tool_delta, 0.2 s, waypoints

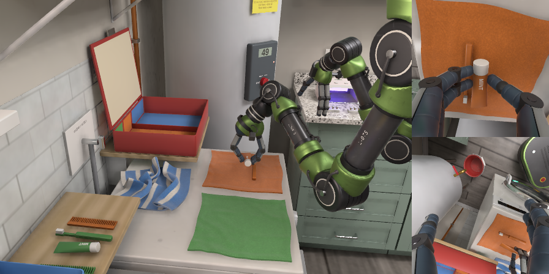R 389 435 1248, -16 98 13, 31 18 -93, 126, tips 0 -75 146, 12 74 147, -12 74 147. L 144 565 1050, 0 100 0, -100 0 10, 19, tips 0 18 144, 12 -18 146, -12 -18 146. Base. Camera 628, 0 42 91, 100 -1 0

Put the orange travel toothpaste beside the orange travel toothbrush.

R500500500500500500500i500500500m500500500 L498497510500500502485t500494498i500505498m500505498 B500500500
